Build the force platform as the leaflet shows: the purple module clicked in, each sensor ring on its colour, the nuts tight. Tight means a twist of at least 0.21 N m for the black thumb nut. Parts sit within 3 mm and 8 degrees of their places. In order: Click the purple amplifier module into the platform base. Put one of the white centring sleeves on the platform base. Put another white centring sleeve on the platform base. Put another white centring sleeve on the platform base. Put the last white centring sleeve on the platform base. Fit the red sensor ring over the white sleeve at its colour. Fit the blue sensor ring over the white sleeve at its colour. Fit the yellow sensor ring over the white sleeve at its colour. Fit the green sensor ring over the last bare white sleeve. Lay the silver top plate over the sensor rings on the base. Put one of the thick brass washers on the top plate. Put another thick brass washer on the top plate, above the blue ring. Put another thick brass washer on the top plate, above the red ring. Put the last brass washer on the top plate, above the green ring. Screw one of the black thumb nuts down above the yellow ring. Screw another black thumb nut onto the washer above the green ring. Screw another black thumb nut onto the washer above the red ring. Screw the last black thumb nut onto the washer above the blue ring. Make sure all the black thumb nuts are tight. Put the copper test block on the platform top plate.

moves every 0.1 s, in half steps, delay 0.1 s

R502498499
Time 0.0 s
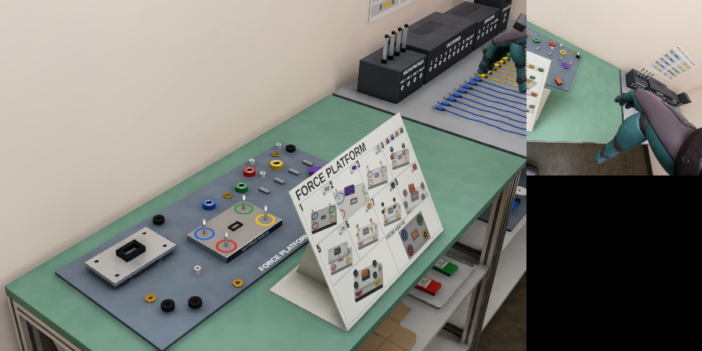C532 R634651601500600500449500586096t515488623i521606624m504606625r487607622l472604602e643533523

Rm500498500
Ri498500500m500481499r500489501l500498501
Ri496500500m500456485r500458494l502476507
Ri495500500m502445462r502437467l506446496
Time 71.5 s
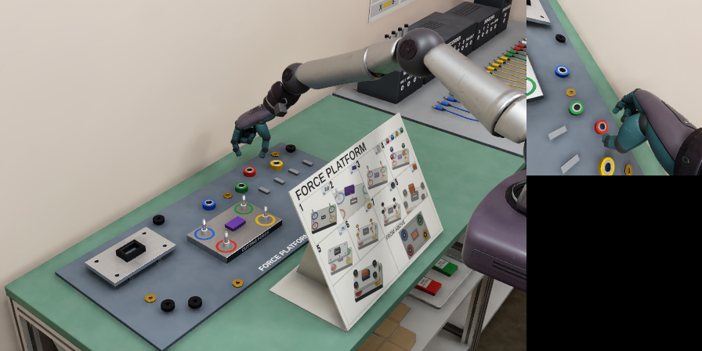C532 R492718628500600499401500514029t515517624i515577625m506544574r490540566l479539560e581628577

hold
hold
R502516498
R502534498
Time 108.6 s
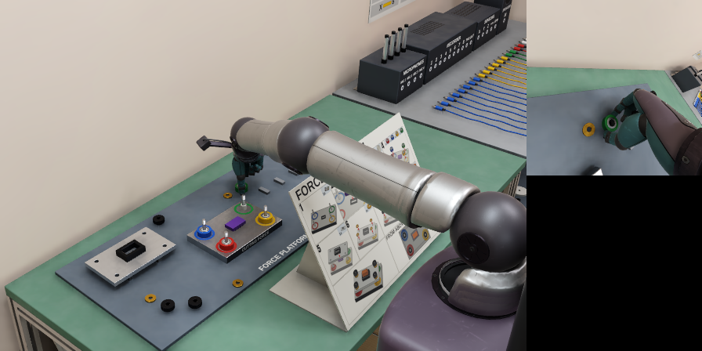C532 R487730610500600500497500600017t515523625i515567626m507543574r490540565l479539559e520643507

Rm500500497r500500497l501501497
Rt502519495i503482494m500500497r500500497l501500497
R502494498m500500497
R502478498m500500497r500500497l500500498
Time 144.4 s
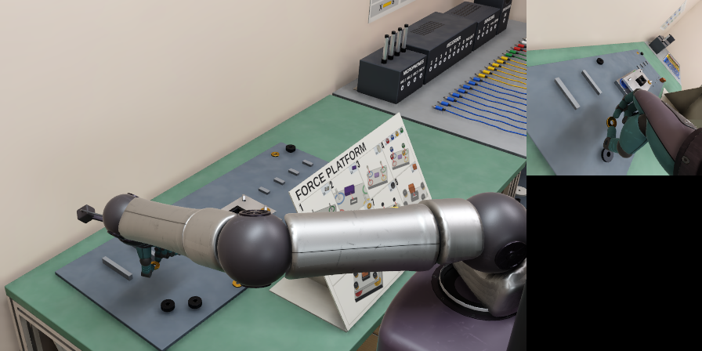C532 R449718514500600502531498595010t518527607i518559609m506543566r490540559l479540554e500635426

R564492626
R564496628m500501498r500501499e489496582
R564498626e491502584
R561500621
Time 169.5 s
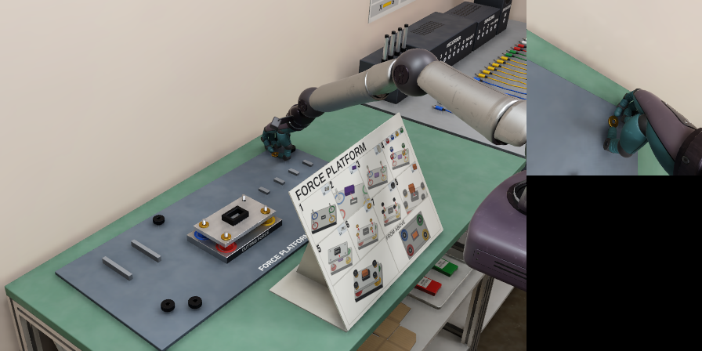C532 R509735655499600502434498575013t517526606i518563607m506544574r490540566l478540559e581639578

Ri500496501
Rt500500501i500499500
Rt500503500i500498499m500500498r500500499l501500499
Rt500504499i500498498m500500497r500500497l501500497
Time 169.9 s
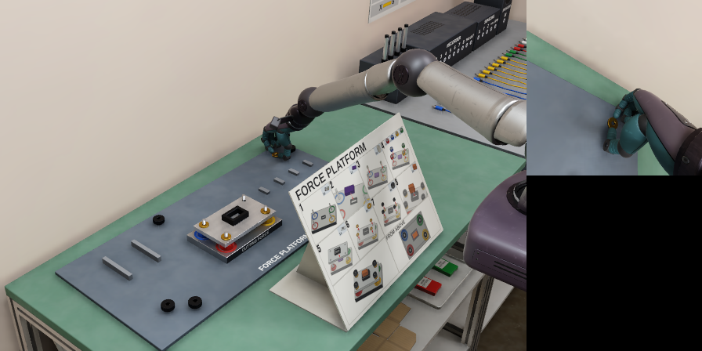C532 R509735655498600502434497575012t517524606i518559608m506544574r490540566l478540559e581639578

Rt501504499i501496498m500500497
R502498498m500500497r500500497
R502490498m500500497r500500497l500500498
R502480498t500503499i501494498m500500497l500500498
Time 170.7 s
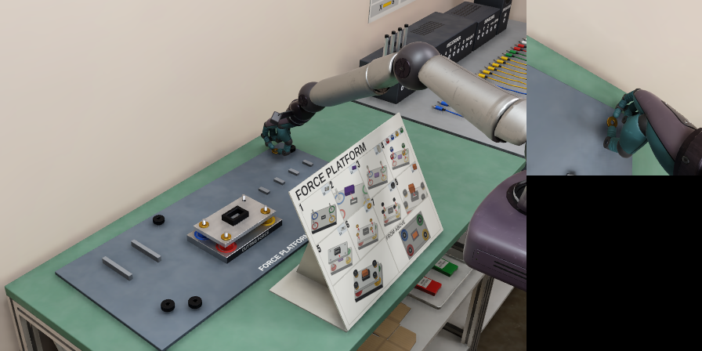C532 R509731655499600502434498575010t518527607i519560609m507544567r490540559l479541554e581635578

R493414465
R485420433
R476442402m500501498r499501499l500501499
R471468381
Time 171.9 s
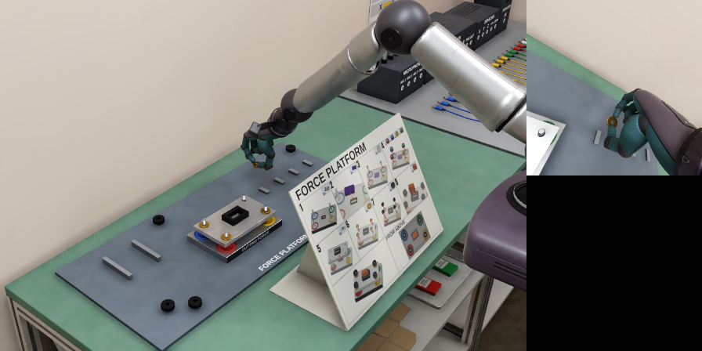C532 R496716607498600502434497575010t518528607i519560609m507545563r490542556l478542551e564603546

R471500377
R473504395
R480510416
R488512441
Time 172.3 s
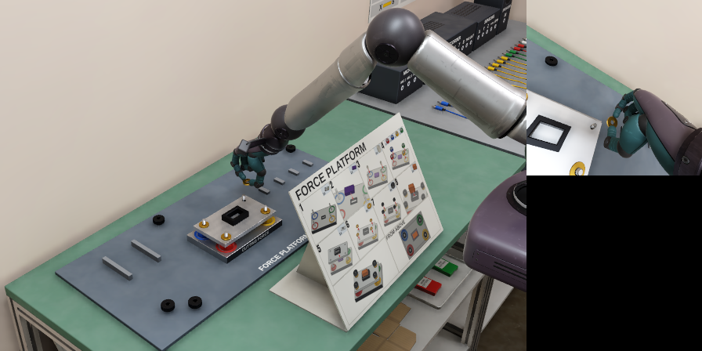C532 R492716590498600502434497575010t518528607i519560609m507545563r490542556l478542551e558601528

R493508467
hold
hold
hold
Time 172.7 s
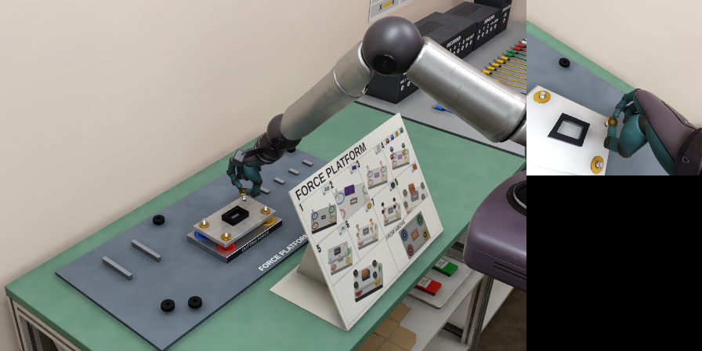C532 R490717583499600502434498575010t518528607i519560609m507545563r490542556l478542551e555602521

hold
R502500502494498501500
R501504506488500500500
R501506508484500502500
R501508506
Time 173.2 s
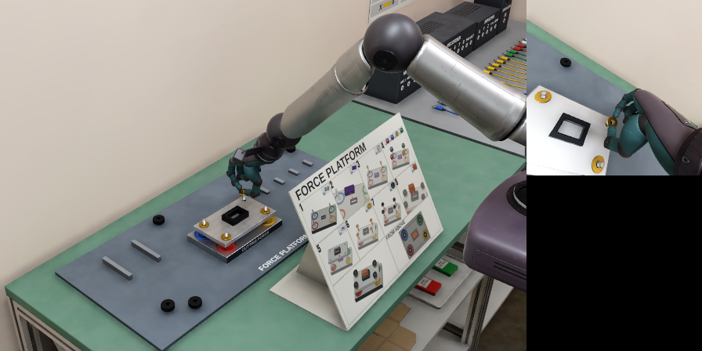C532 R490718583499600498434500575010t518528607i519560609m507545563r490542556l478542551e556602524

R501510504
R502510500
R502512500
R502512500
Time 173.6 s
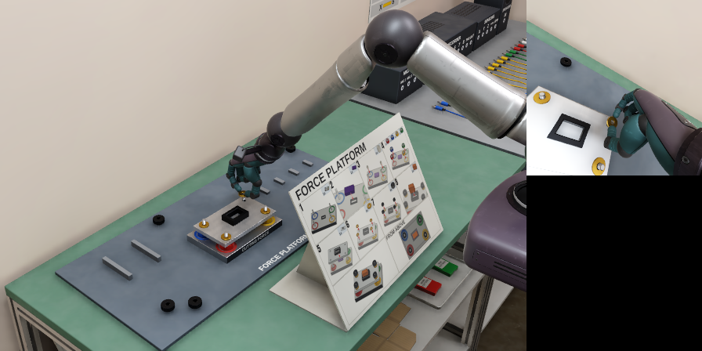C532 R489720583498600495434503575010t518528607i519560609m507545563r490542556l478542551e557602529

R504514501
R502498500
hold
hold
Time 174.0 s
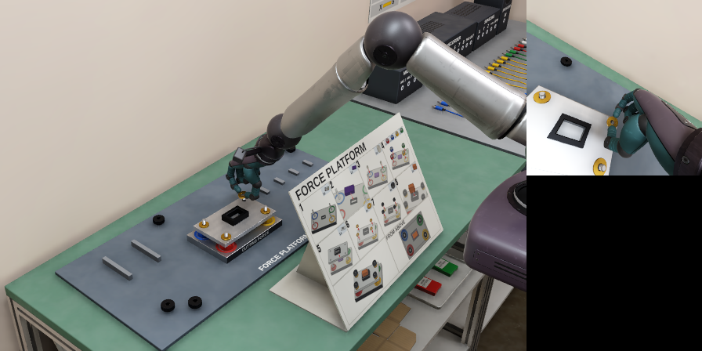C532 R489721583498600495433502575010t518528607i519560608m507545563r490542556l478542551e557603530

hold
hold
hold
R506486501
R506476501
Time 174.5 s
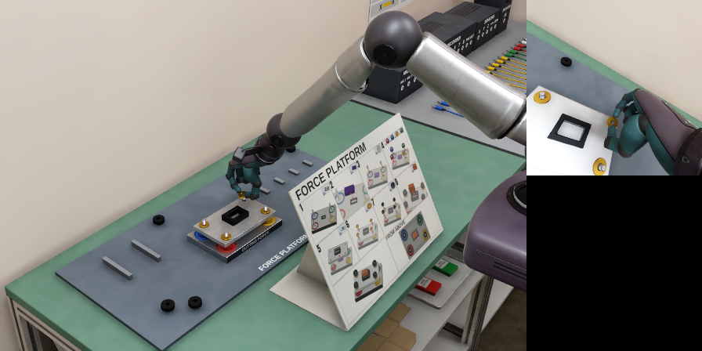C532 R489720583498600494433503575010t517528607i519560609m507545563r490542556l478542551e557603530

R506476501t498502498r500501500
hold
R504492501
hold
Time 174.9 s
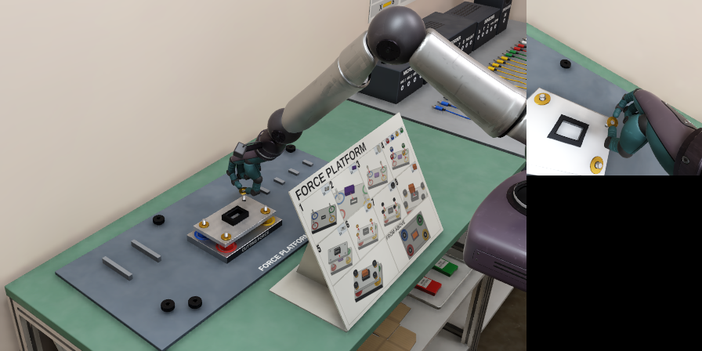C532 R490717583498600495433503575010t517528607i519560609m507545563r490543556l478542551e558600529

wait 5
R502498502
hold
hold
R502500502
R502504500
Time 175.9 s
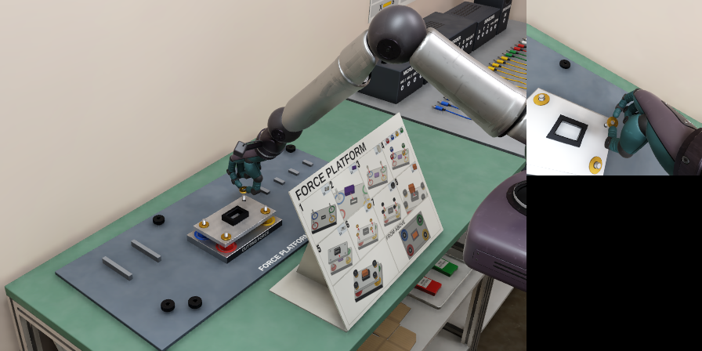C532 R490717584498600494433503575010t516528607i519560609m507545563r490543556l478542551e559600530

R502508500
R502510500
R502512500
R502512500
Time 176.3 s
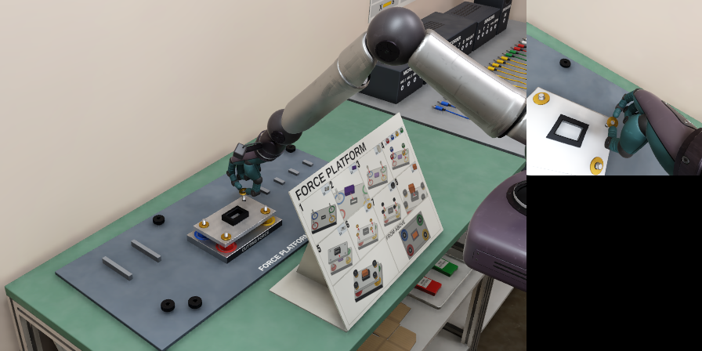C532 R490718584498600494433503575010t516528607i519560609m507545563r490543556l478542551e558601530

R502512500
R502512500
R504512499
R504514499
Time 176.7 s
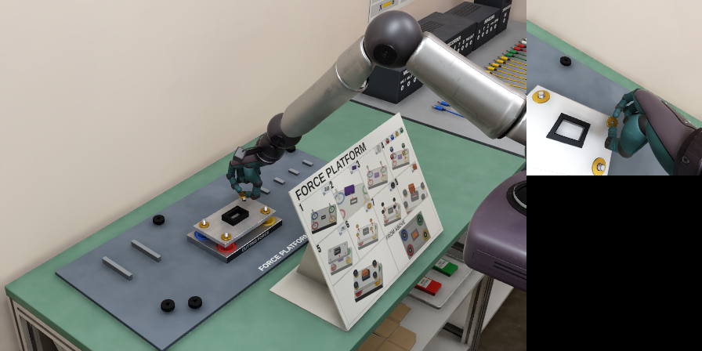C532 R490721583498600494433503575010t516528607i519560609m507545563r490543556l478542551e557603530

R504514499
R504514499
R502510500
hold
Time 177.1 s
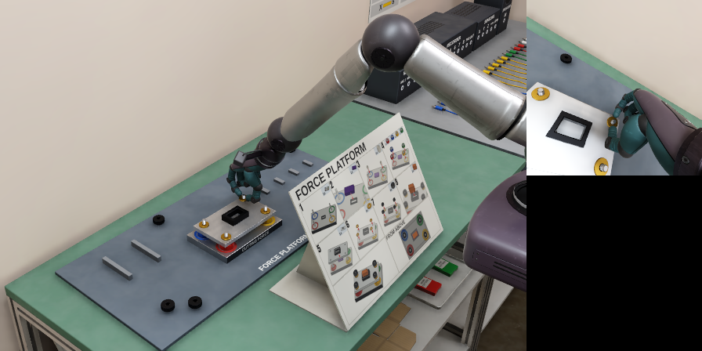C532 R490723583498600494433503575010t516528607i519560609m507545563r490543556l478542551e557604530

Rt501502498
hold
hold
Rt500501499i500497498
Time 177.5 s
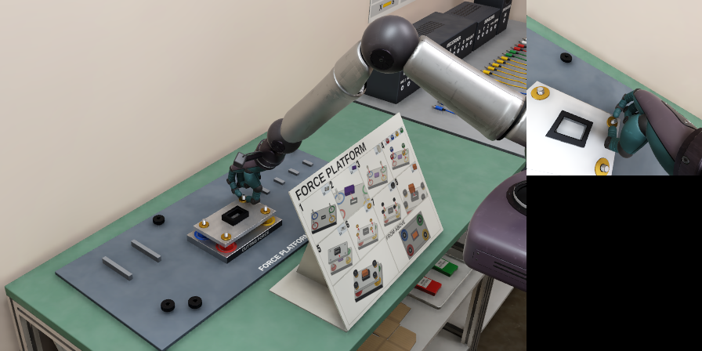C532 R490724583498600494434503575010t517528607i519560609m507545563r490543556l478542551e556605530

Rt499500500i500499500
Rt499498500i500502500
Rt499495501i500505500
Rt499493501i499511499m500499503r500499502l500499501
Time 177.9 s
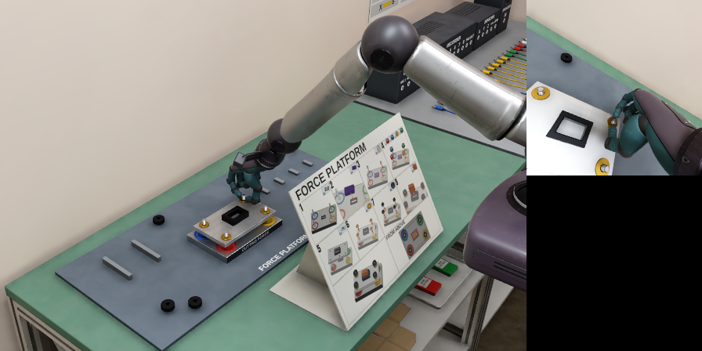C532 R490724583498600494433503575011t516527607i519561609m507545563r490543556l478542551e556605530

R504498501t501498499i499509499m500499507r500498504l501498505
Ri499505499m500499508r500499503l500498503
Rt501502499m500499507r500499506l501498505
R502484500m500500505r500499505l500499504
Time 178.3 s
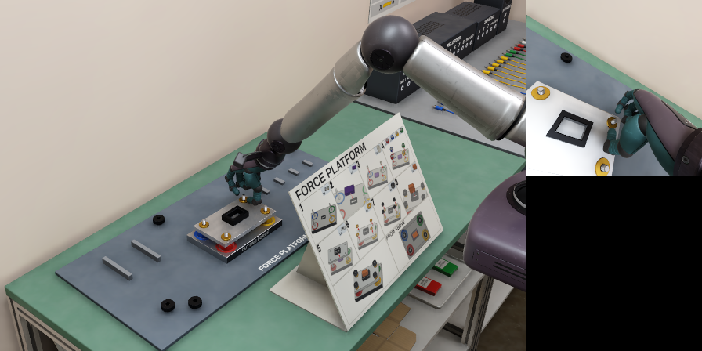C532 R490724583498600494433503575019t517523606i517571608m507543570r490541560l478540554e556605530

R502460500
R502436500r500500502
R502420502r500500502l501500502
R504430499
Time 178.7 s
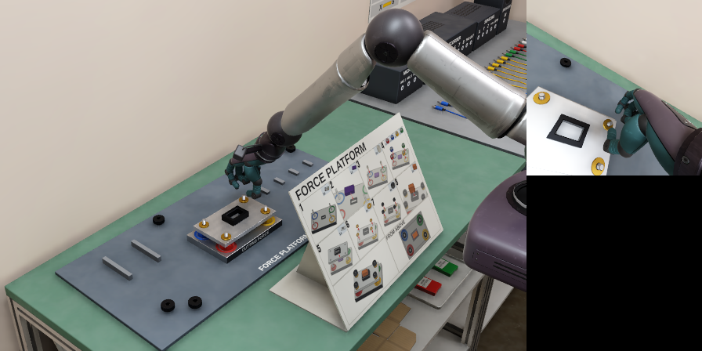C532 R490718583498600495433503575018t517524606i517571608m507544574r490540565l478539558e558602530

R504454499
hold
hold
R502496502m500500501
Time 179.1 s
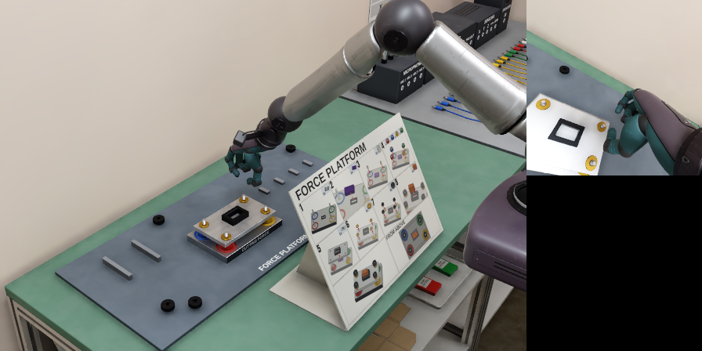C532 R490711583498600495433503575018t517524606i517571608m507544574r490540566l479539560e561596529

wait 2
Rt500499501i499501502
Rt501494508i499508510m499501511
Rt501482517i501521517m498512533
Rt501472516i503529514m499541547
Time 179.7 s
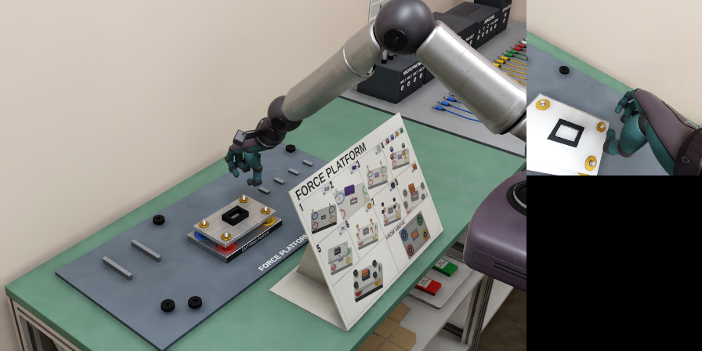C532 R490710583498600494433503575024t517520611i516576615m506543581r490540566l479539560e561596529

Rt499471508i505523506m500554538
Rt498482501i506510500m502549517
Rt498491498i505505499m502528502
Rm501512499
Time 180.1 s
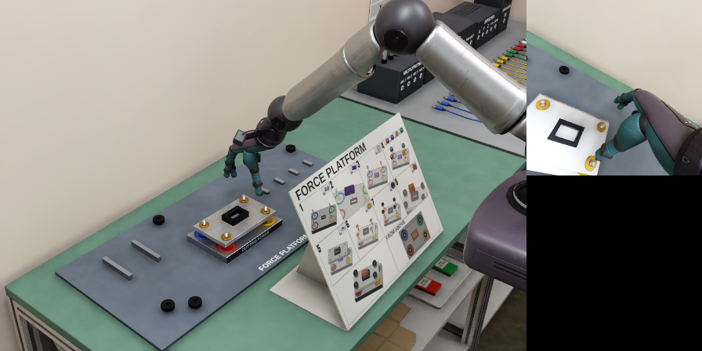C532 R490710583498600494433503575096t516490624i522603625m506599626r490540566l479539560e561596529

hold
R504498501t499508501i500495501m500495500
R511498519500498500500t499517501i500485501m500488500
R520498542500494500500t500517501i500486501m500488500
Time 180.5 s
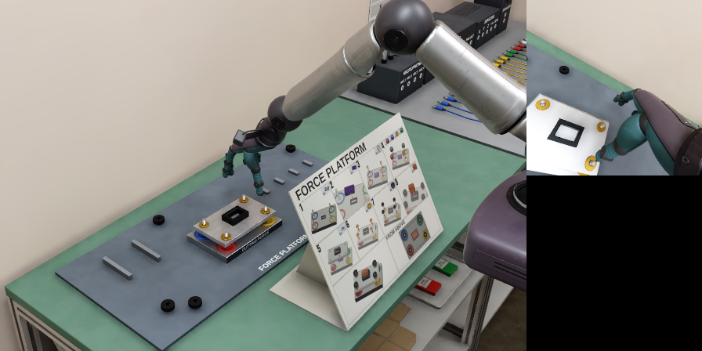C532 R490710584498600494433503575095t515492624i524602625m506603625r490540566l479539560e561596529

R533498578502490500500t500513500i500489500m500488500
R543498607502486500500t500514500i500489500m500488500
R552498630502484500500t500514500i500489500m500488500
R560498641502482500500t500507500i500489500m500488500
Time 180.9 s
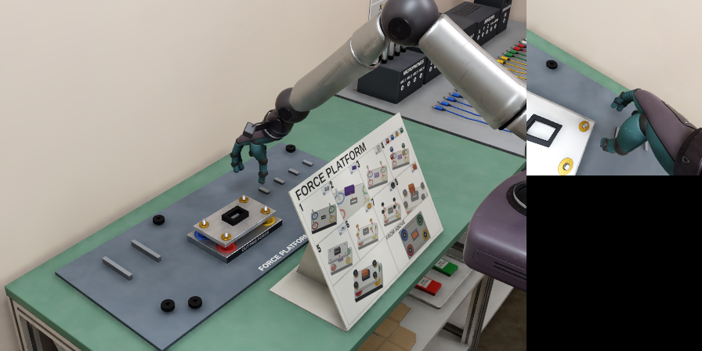C532 R494711595499600495429503571059t515512624i524585626m506587625r490540566l479539560e565596539

R563496649504482499500t500504500i500495500m500489500
R563494651504482501500t500502500i500495500m500495500
R563496651504482501500i500496500m500496500
R563496651502482502500t500501500i500498500
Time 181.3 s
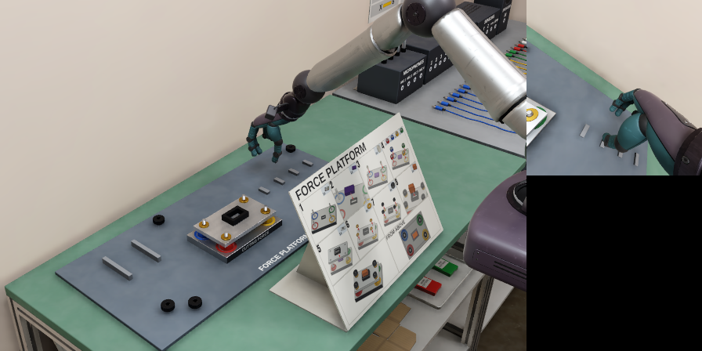C532 R503711618500600497423502563043t515518624i524576626m506575625r490540566l479539560e578600561

R564496653502482500500t500505499i500496499m500496499r500500498l500500498
R563498651502482500500t500501500i500498500m500499500r499500500l500500499
R560508645504482501500i500499500m500501500l500500501
R559522633504482501500i500501500r500500501l500500501
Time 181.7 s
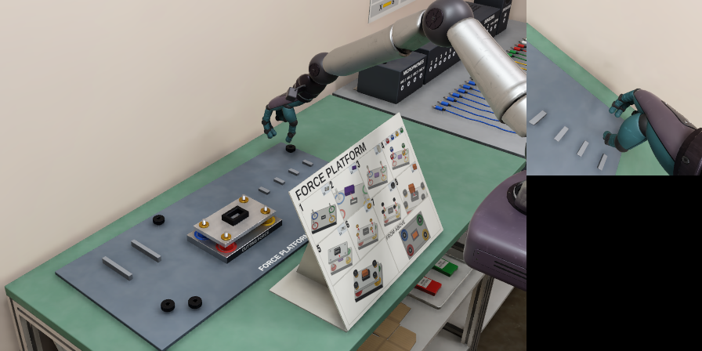C532 R511710640501600498417502556036t515521624i524573625m506572625r490540565l479539559e593611579

R547538603504486501500m500501500
R534550568502488502500
R519542534
hold
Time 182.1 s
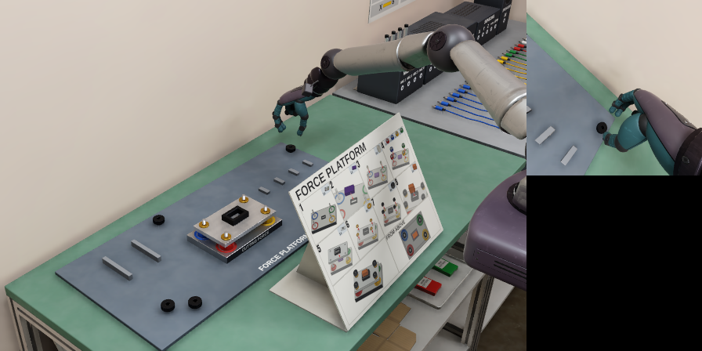C532 R519715658500600499413501549039t515520624i524573625m506574625r490540566l479539560e599629587

R505510503
hold
hold
hold
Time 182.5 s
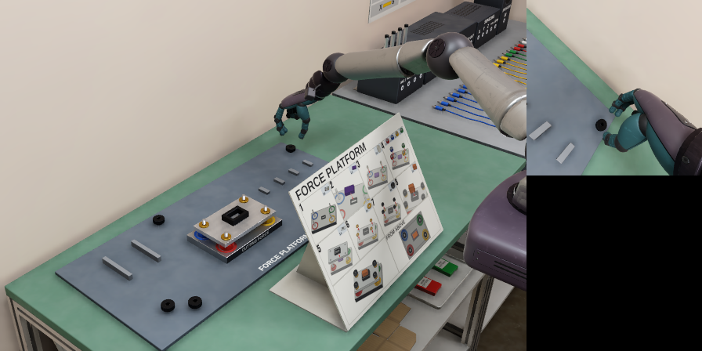C532 R520719660500600500412500547039t515520624i524573625m506574625r490540566l479539560e600633588

hold
hold
R499496496
R497496494
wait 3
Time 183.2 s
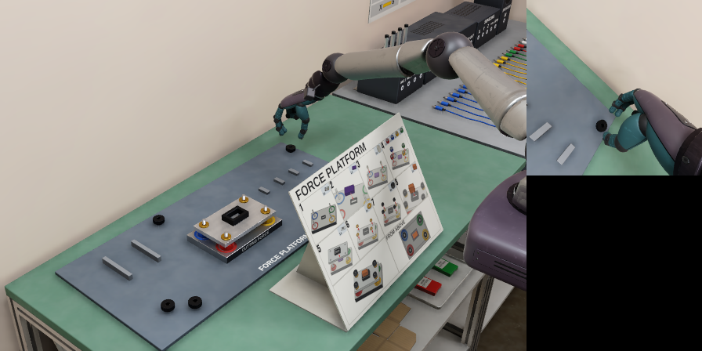C532 R520719660500600500412500547039t515520624i524573625m506574625r490540566l479539560e599633588

hold
R502516498
R502534500
R500550500
R500554500
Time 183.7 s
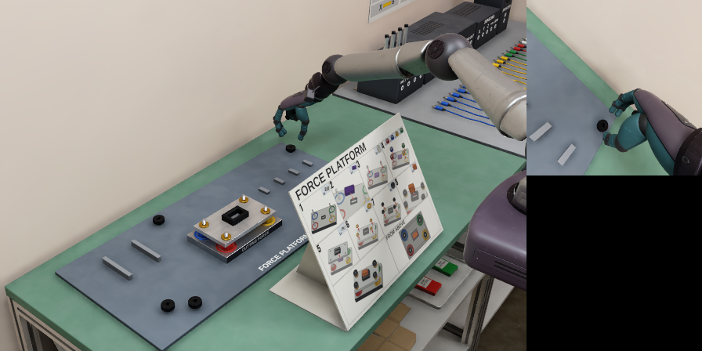C532 R520721660500600500412500547039t515520624i524573625m506574625r490540566l479539560e599634588

R500546500
R502536498
R502520498
R502510498
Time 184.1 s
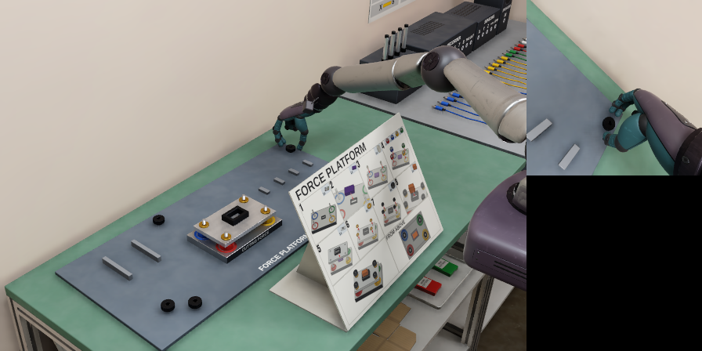C532 R519729660500600500412500547039t515520624i524573625m506574625r490540566l479539560e598641588

hold
R502500498
hold
hold
hold
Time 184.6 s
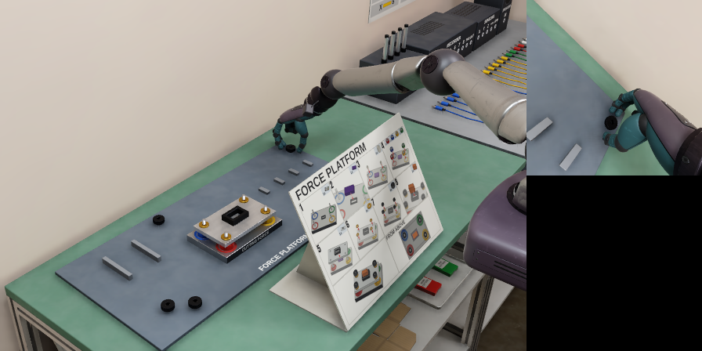C532 R519730660500600500412500547039t515520624i524573625m506574625r490540566l479539560e597642588

hold
hold
R502498500
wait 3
Rt500505500i500496500m500495500
hold
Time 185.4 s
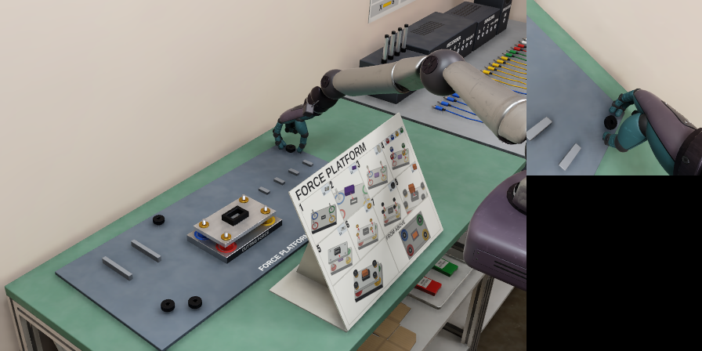C532 R520730660500600500412500547039t515520624i524573625m506574625r490540566l479539560e597643588

Ri500496500m500495500
Rt500504500i500496500m500495500
Ri500496500m500495500
Rt500504500i500496500m500495500
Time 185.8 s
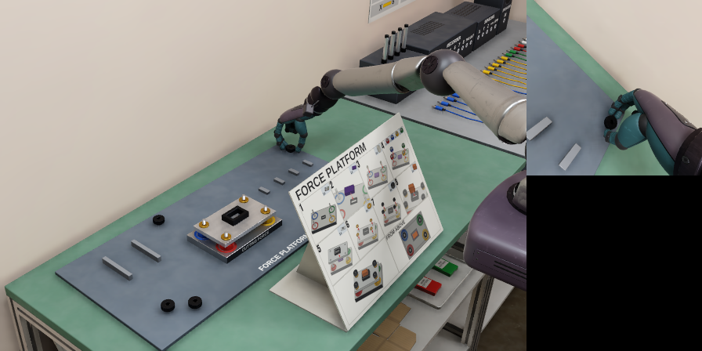C532 R520730660500600500412500547027t515526624i524568625m506567625r490540566l479539560e597643588

Rt500504500i500496500m500495500
Rt500499500i500495500m500498500
Rt500503499i500499499
Rt500509498i499498499m500497498r500500498l500500498
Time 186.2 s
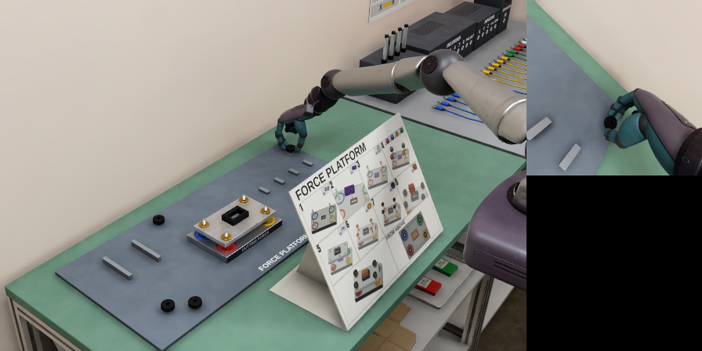C532 R520730660500600500412500547023t515527625i524565626m506564626r490540566l479539560e597643588

Rt501514497i499497499m500495498r500500497
Rt501510497m500496498l501500497
Rt501510498i499495499m499495498r500500497
R502498498m499494498r500500497l501501497
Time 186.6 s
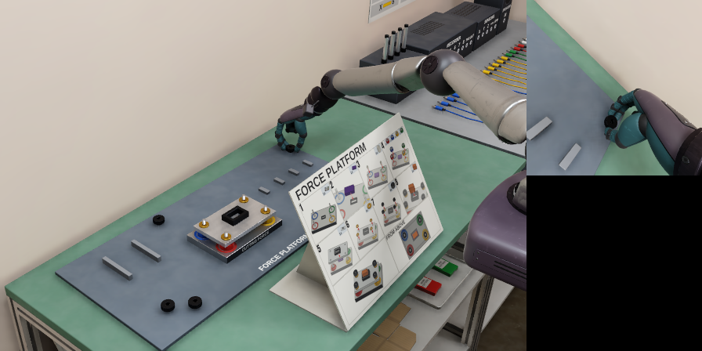C532 R520730660500600500412500547021t515529624i524565625m507564625r490540563l479539557e597643588

R502494498i499494499
R502478498t501510497r500500497l500500498
R502456498l500500498
R502426498r500501497l500500498
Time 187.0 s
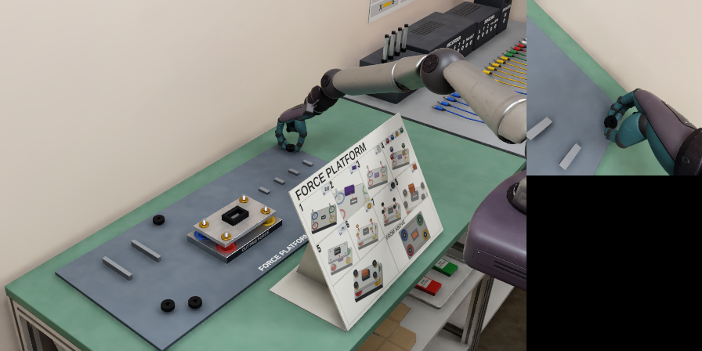C532 R520729660500600500412500547021t515528624i524565626m506563625r490540560l479540554e598642588

R502406498l500501498
R502404498
R502416498i499495498r499501498l500501499
R501444496
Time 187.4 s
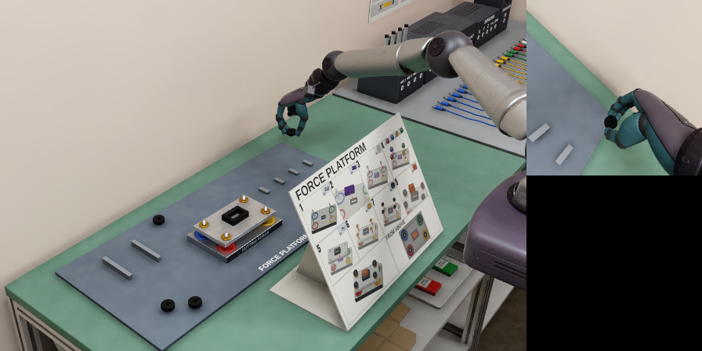C532 R520716660500600500412500547021t515528624i524565626m506563625r490541557l479541552e599632587

hold
R501488496t500510497r500502499l500501499
hold
hold
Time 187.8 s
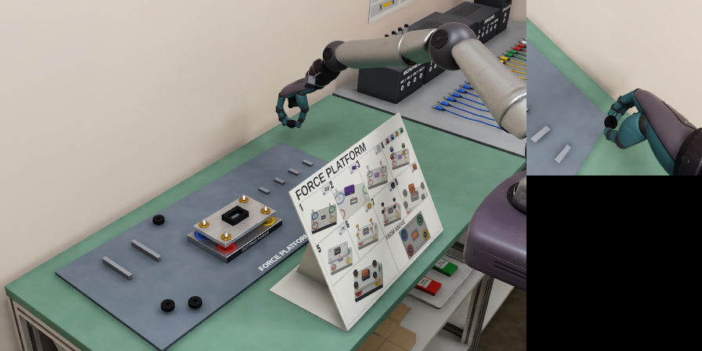C532 R520711660500600500412500547021t515528624i523565625m506563625r490542556l478541551e600627587

hold
B500501500
B500509500
B500524500
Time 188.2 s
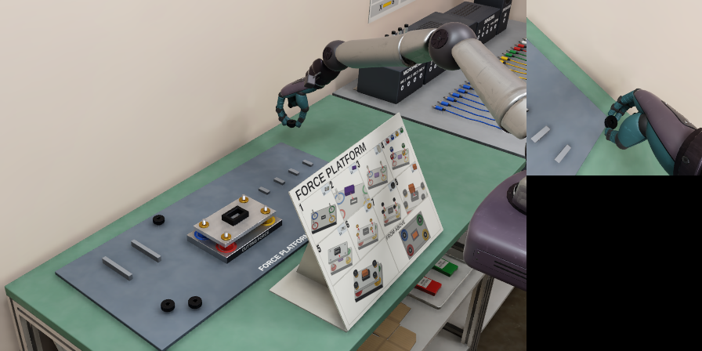C532 R520711660500600500412500547021t515528624i523565625m506563625r490543556l478542551e600627587

B500540500
Rt500511498i500494499 B500549500
B499548500
Rt501512498 B499539500
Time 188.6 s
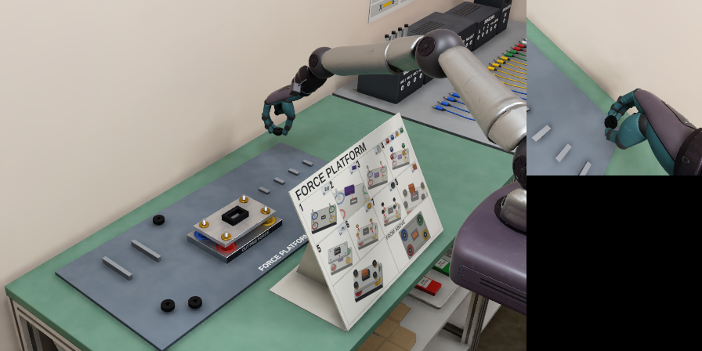C532 R508710646500600500412500547021t515528624i524564625m506563625r490543556l478542551e591627575

R507500505500500500500t501512497m500494498 B500524500
R507498505t501513497i499494498
Rt501513496
hold
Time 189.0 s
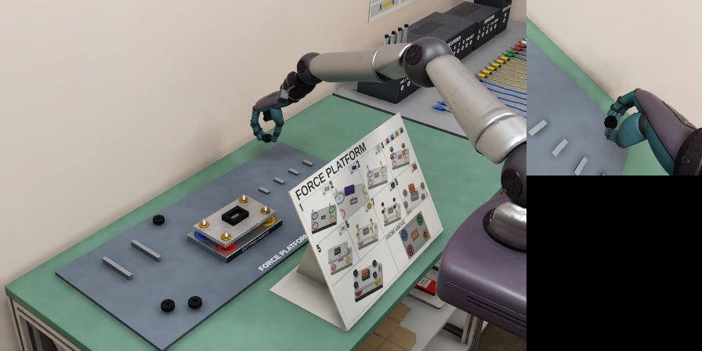C532 R503710639500600500412500547020t514529624i524564625m506563625r490543556l478542551e584628566

hold
hold
hold
hold
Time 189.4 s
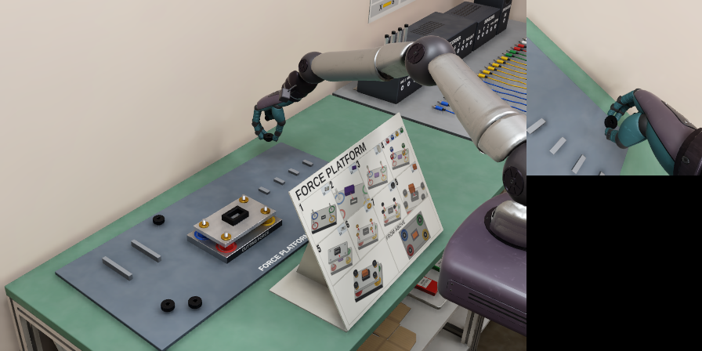C532 R504710640500600500412500547020t514529624i524564625m506563625r490543556l478542551e584627567

hold
R500498472500502500500
R500498441500504500500
R498496401500508500500
R500498369500510500500
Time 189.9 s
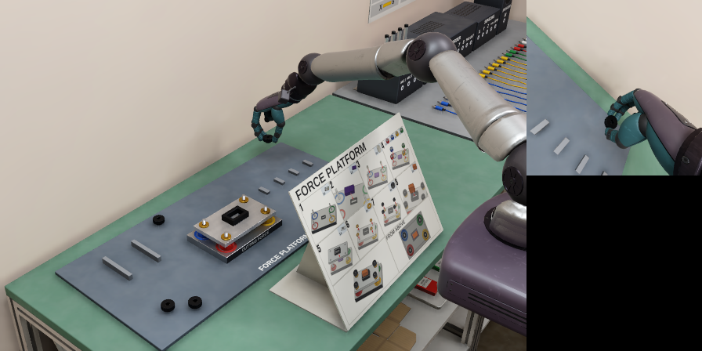C532 R504710637500600500412500548020t514529624i524564625m506563625r490543556l478542551e585624566

R500498342500512500500
R501498330500512500500
R502498324500512500500t502513497i498493498m500493497
R502500324500512500500
